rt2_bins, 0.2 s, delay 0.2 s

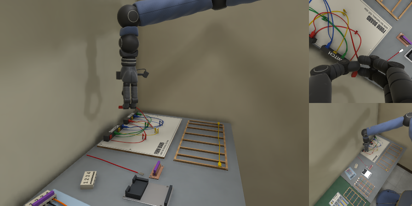R 725 -521 177, 1 1 -100, -39 92 0, 0, tips 0 -12 158, 15 3 160, -15 4 160. Base. Camera 538 330 446, 9 -96 -27, -99 -10 4

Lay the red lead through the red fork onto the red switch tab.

0 131 139 116 129 127 109 255 128 128 128 128 128 128 128 128 128 128 128 128
